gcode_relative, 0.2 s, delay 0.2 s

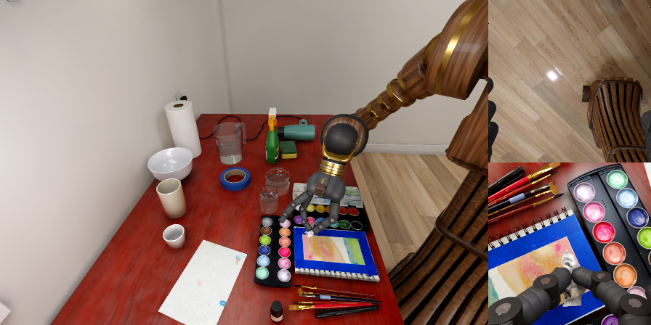R 450 -282 834, 48 16 -86, 43 -90 7, 0, tips 0 -8 146, 23 78 145, 0 9 148, -23 78 145. L 435 370 1070, 0 0 -100, 0 -100 0, 126, tips 0 76 145, 23 -74 147, 0 -74 147, -23 -74 147. Camera 806 -41 1338, -45 -68 -58, -81 58 -6

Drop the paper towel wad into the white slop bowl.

T1 G91 G1 X24.7 Y-35.8 Z14.1 A-1.6 B0.0 C-5.1 S0.0
